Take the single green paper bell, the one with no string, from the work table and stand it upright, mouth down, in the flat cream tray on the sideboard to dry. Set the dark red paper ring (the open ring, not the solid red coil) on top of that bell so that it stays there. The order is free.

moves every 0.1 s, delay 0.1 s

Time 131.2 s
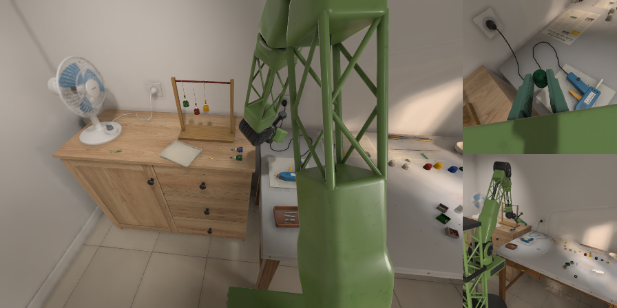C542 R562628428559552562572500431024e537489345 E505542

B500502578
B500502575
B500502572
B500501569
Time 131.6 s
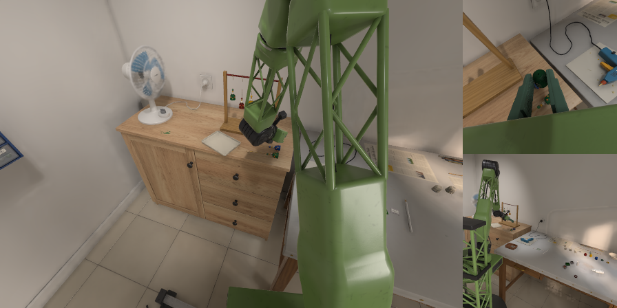C542 R562628428559552562572500431024e534489344 E505542

B501501565
B501501561
B500501556
B500501552
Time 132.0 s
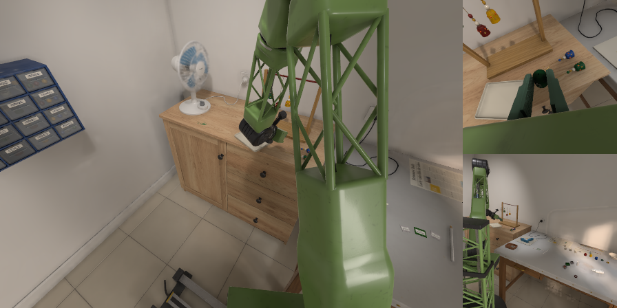C542 R562628428559552562572500431024e536489345 E505542

B501501547
B501501542
B500501536
B500500530
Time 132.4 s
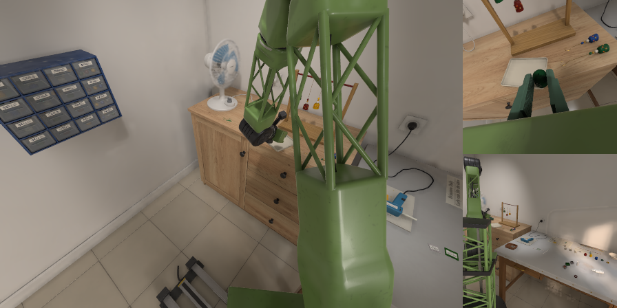C542 R562628428559552562572500431024e534489344 E505542

B500500525
B500500519
B500500513
B500500507
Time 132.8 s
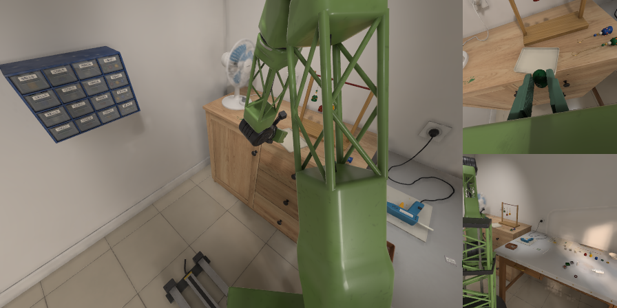C542 R562628428559552562572500431024e534489344 E505542

hold
hold
hold
hold
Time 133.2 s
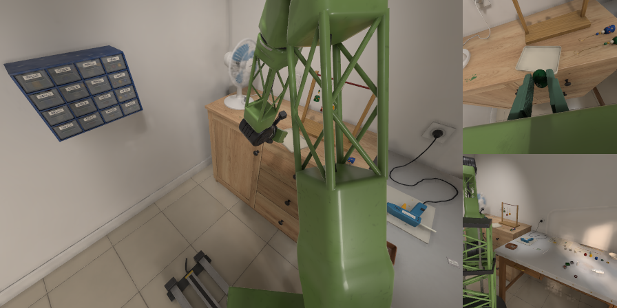C542 R562628428559552562572500431024e534489344 E505542

R505506508
R511513517
R518520526
R522522529
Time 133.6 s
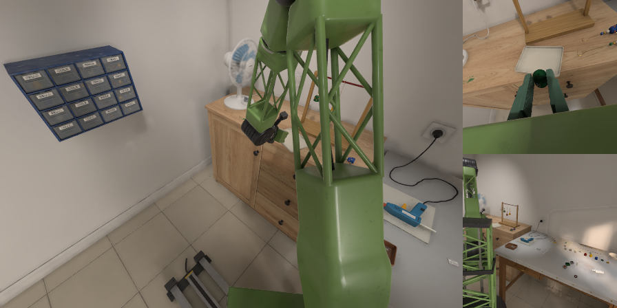C542 R565632433559552562572500431024e535491348 E505542

R525526533500499500500
R527527533
R527525532
R525523530
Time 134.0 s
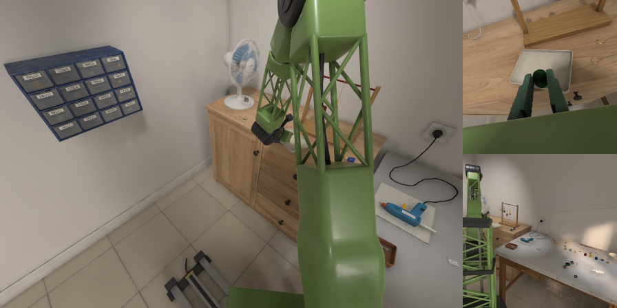C542 R576643447559552562573500431024e542501363 E505542

R521518523
R516513515
R509506509
R505504505501500499500
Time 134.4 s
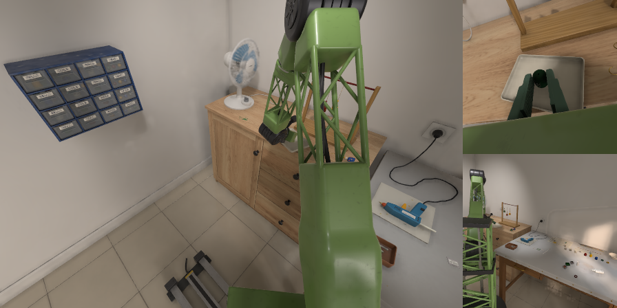C542 R584650456559552562573500431024e548509373 E505542

R503502502
R501501501
hold
hold
hold
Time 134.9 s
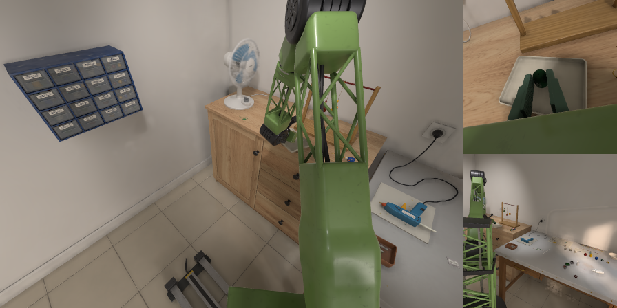C542 R585650457559551562573500431024e549511374 E505542

hold
hold
hold
R500500499
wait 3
R501506502
R502511503500499501500
R502514504
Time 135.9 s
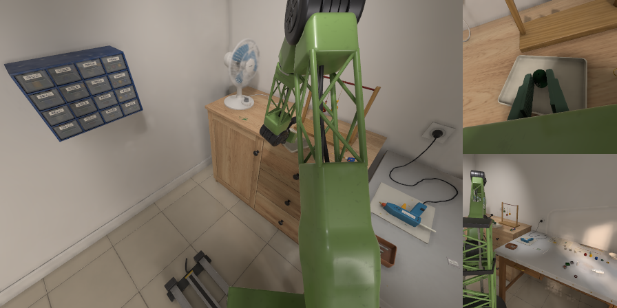C542 R585652457559551562573500431024e549511375 E505542

R502511502
R501509502
R501504501
R500502501
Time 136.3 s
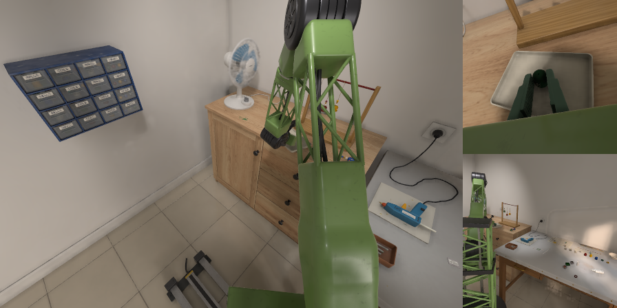C542 R586656458558551563573500432024e550515379 E505542

R500502501500500500518
hold
hold
hold
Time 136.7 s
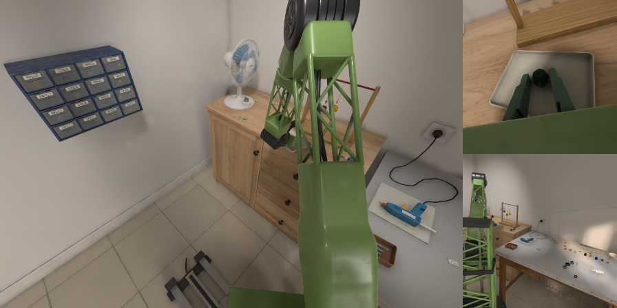C542 R586657458558551563573500432042e550516379 E505542

hold
hold
R496489494499501500500
R492478488498501500504
R491469481494503501500
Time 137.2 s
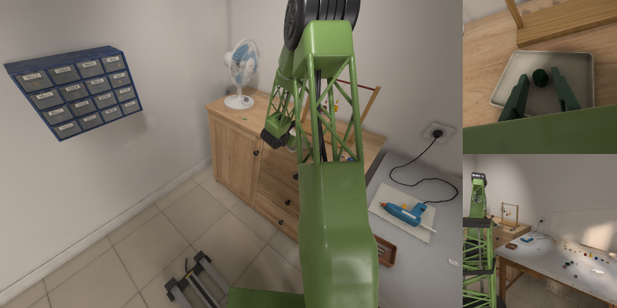C542 R585656457559552562573500431042e550514377 E505542

R492469477489506503500
R489469475487505506500
R485473476487503509500
R479476478488501512500
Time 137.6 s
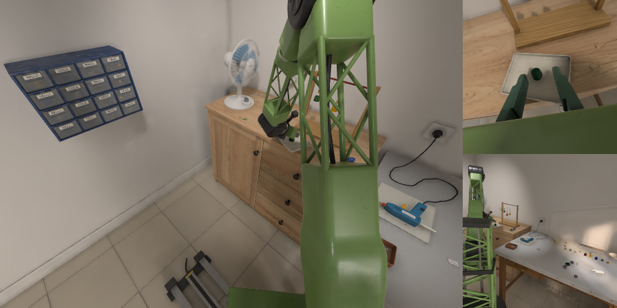C542 R580641447559564550569493428046e547497358 E505542

R473476478490499513500
R472478481492498513500
R475483485494497512500
R482489490497497509500
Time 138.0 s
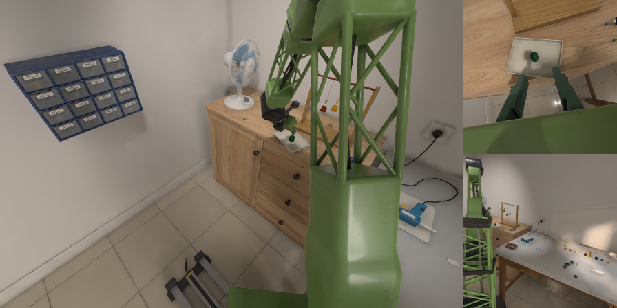C542 R569631439545579541571496429046e547487343 E505542

R489493494498498505500
R495497497
R497499498
R499500499500500501500
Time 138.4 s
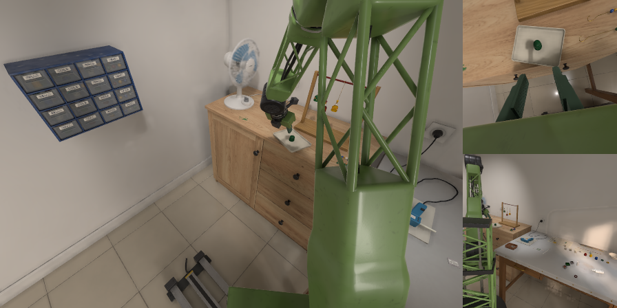C542 R565629436539583540573499431046e547485339 E505542

R500500500
hold
hold
hold
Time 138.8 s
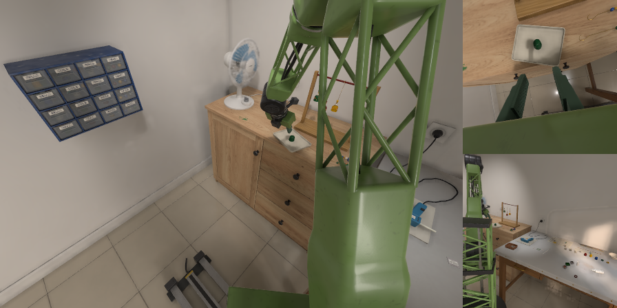C542 R565628436538583540573500431046e547485339 E505542

B500500498
B500500494
B500500487
B500500480
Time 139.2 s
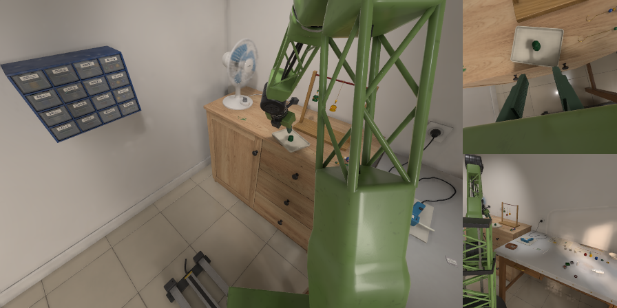C542 R565628436538583540573500431046e547485339 E505542

R500500500 B500500474
B500500468
B500500462
B500500456
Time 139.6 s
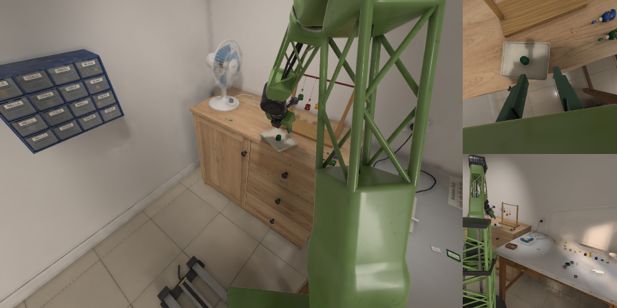C542 R565628436538583540573500431046e546485339 E505542

B500500451
B500500446
B500500440
B500500435
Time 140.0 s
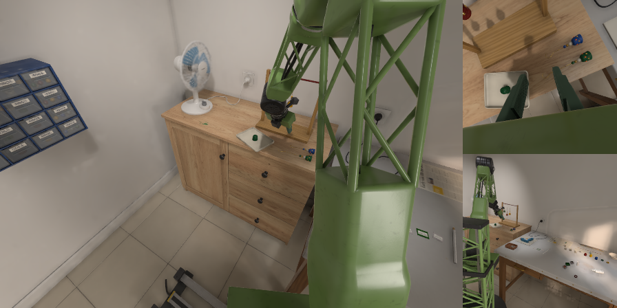C542 R565629436538583540573500431046e545485339 E505542

B500500432
B500500428
B500500424
B500500421
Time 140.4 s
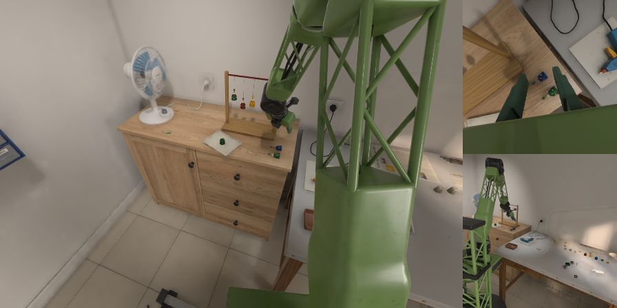C542 R565629436538583540573500431046e547485339 E505542

B500500419
B500500417
B500500416
B500500415
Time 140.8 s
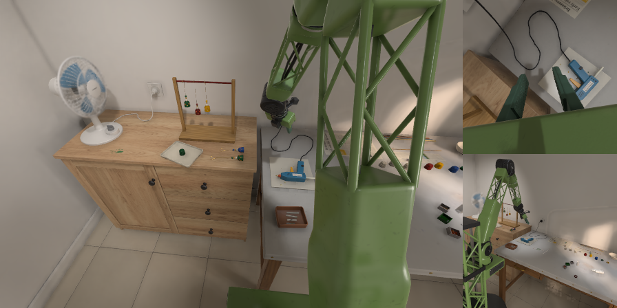C542 R565629436538583540573500431046e547485339 E505542

B500500414
B500500413
B500500414
B500500415
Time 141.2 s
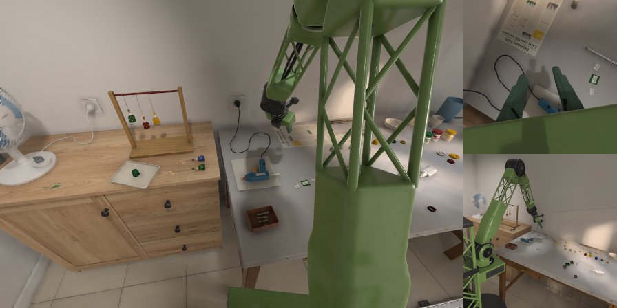C542 R565629436538583540573500431046e544485339 E505542

B500500416
B500500418
B500500421
B500500424
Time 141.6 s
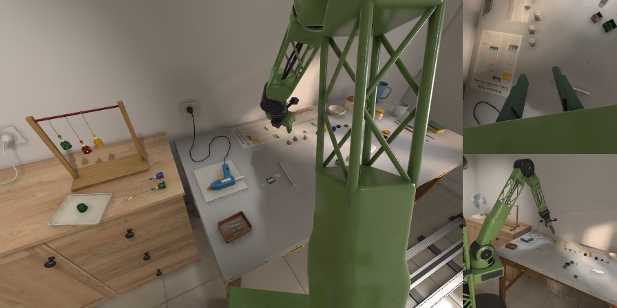C542 R565629436538583540573500431046e544485339 E505542

B499500427
B499500430
B500501435
B501501439
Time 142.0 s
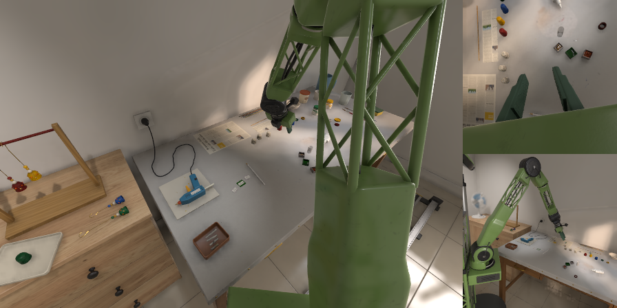C542 R565628436538583540573500431046e545485339 E505542

B500500444
B500499449
B500500455
B500500461
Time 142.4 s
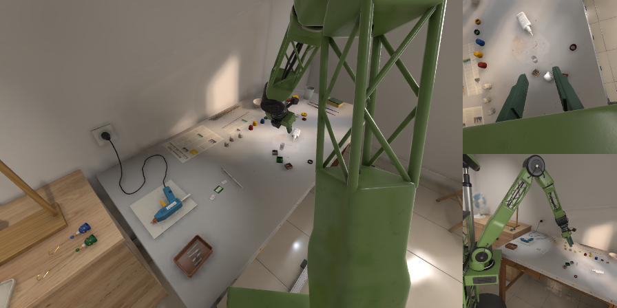C542 R565628436538583541573500431046e545485339 E505542

B500500467
B500500473
B500500479
B500500485
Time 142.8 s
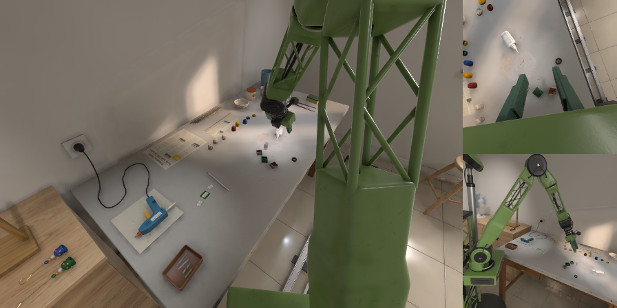C542 R565628436538583540573500431046e547485339 E505542

B500500492
hold
hold
R507509500
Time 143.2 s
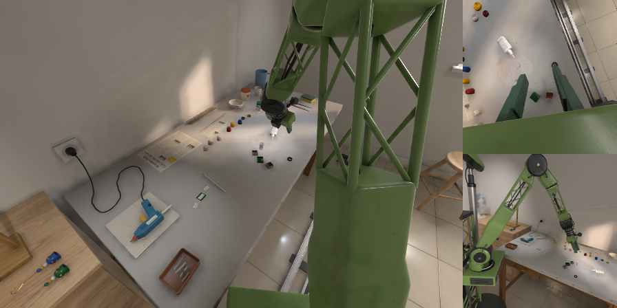C542 R565628436538583540573500431046e547485339 E505542

R514520499500501499500
R520533499500501498500
R523540498
R524545498
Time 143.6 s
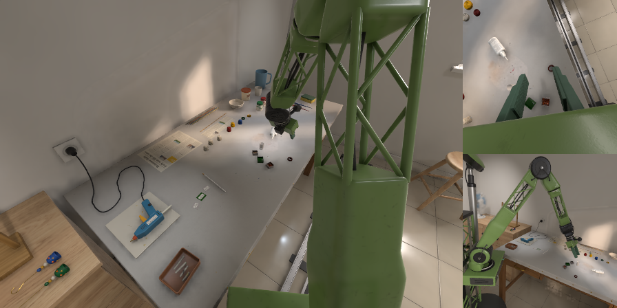C542 R571638436540582540572499431046e549488345 E505542

R523547497
R518547499
R515545500500500501500
R510537502
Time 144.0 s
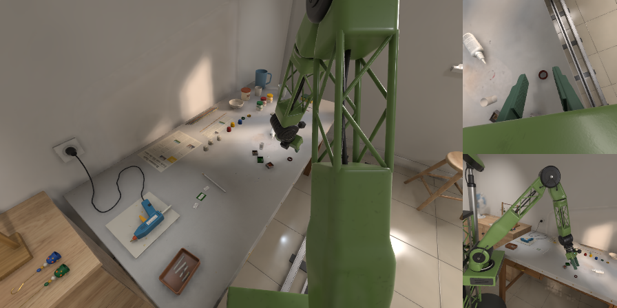C542 R580659435540582540572499431046e554499361 E505542

R507527503500499501500
R504516502
R502509501
R500504501
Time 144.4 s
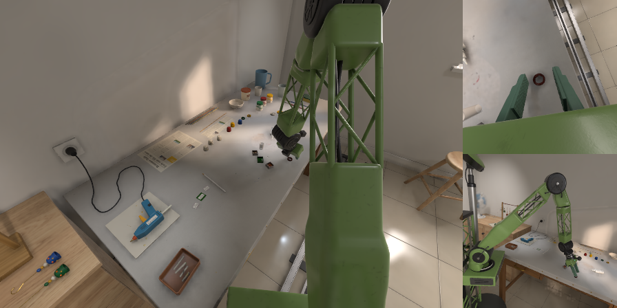C542 R583669436539583540573500431046e558508371 E505542

R500502501
hold
hold
R500506502500501500490
R499512504
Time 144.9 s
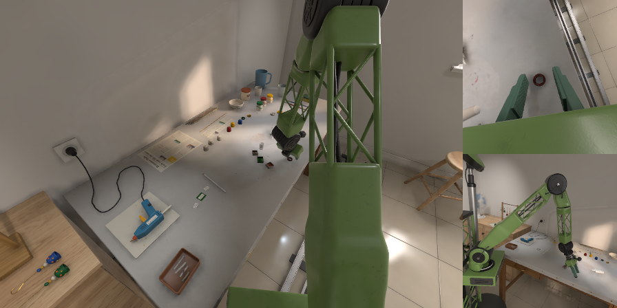C542 R583670436539583541573500431046e557508372 E505542

R499515504
R499512503
R499507503501500501500
hold
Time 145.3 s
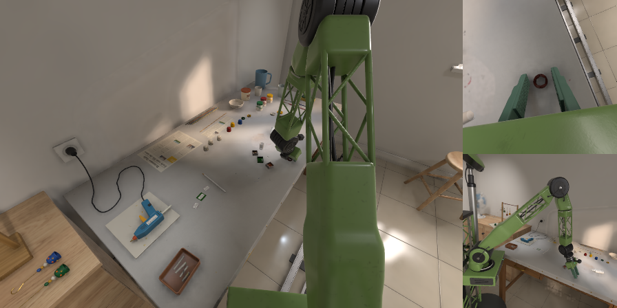C542 R583675438539583540572500431037e557512376 E505542

hold
R500500500500500500486
hold
hold
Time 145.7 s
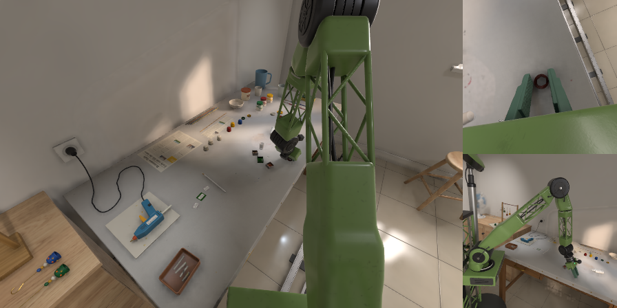C542 R583675438538583541572501431026e557513377 E505542

hold
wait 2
R500489500
R500477500500500499500
R498466499
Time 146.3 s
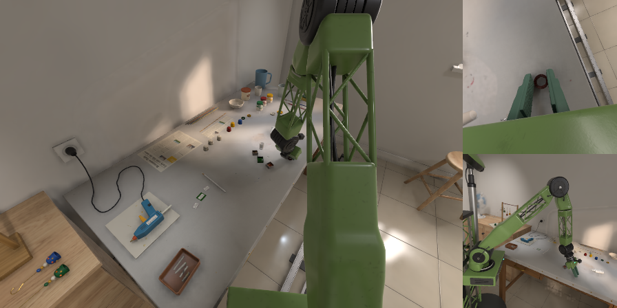C542 R583672438539583541572501431025e557512375 E505542

R494462500
R487458500500499499500
R479459500500498499500
R471461499500497499500
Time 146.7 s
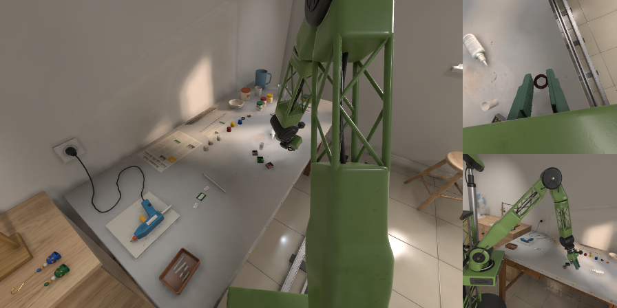C542 R579656438539582541573500431025e555501363 E505542

R466463499500497499500
R462465499499497499500
R462467498499497500500
R463468496500497501500
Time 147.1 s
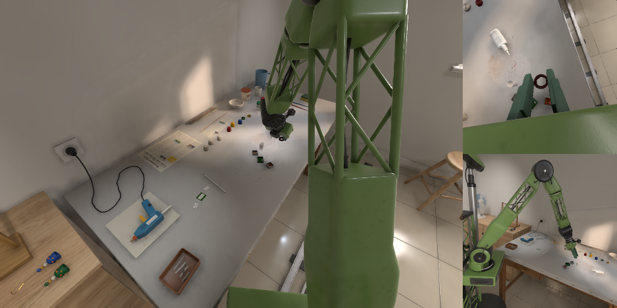C542 R564640437538582542576498435025e546492350 E505542

R465470496500497501500
R472477496500497501500
R480484497500497501500
R488491498
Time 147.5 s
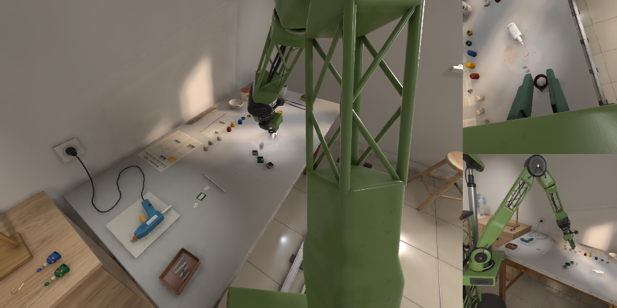C542 R550629436536582544579499438025e540485339 E505542

R493494499
R497498500499500501500
R499499500
hold
